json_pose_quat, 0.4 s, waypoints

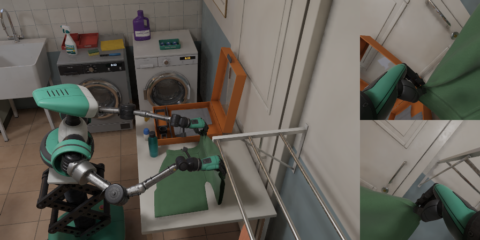R 783 -382 254, 61 -3 -79, 79 -2 61, 0, tips 19 37 124, 22 51 126, 4 46 124, -12 47 121, -28 49 109. L 795 13 154, 42 16 -89, -91 6 -41, 1, tips 17 -35 124, 22 -51 126, 4 -50 126, -13 -47 121, -27 -49 109. Base. Camera 393 -1422 1418, 14 78 -62, 98 -19 -1
{"right": {"position": [0.783, -0.382, 0.254], "rotation": [0.233, 0.681, 0.658, 0.221], "gripper": 0.000, "thumb": [0.019, 0.037, 0.124], "index": [0.022, 0.051, 0.126], "middle": [0.004, 0.046, 0.124], "ring": [-0.012, 0.047, 0.121], "little": [-0.028, 0.049, 0.109]}, "left": {"position": [0.795, 0.013, 0.154], "rotation": [0.210, -0.677, 0.699, -0.093], "gripper": 0.001, "thumb": [0.017, -0.035, 0.124], "index": [0.022, -0.051, 0.126], "middle": [0.004, -0.050, 0.126], "ring": [-0.013, -0.047, 0.121], "little": [-0.027, -0.049, 0.109]}, "base": [0.000, 0.000, 0.000]}

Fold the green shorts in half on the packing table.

{"right": {"position": [0.782, -0.383, 0.255], "rotation": [0.234, 0.681, 0.658, 0.221], "thumb": [0.022, 0.081, 0.097], "index": [0.017, 0.023, 0.110], "middle": [0.006, 0.034, 0.117], "ring": [-0.012, 0.047, 0.122], "little": [-0.027, 0.049, 0.109]}, "left": {"position": [0.795, 0.014, 0.155], "gripper": 0.000, "thumb": [0.022, -0.080, 0.097], "index": [0.018, -0.023, 0.110], "middle": [0.005, -0.035, 0.117], "ring": [-0.012, -0.047, 0.121]}}
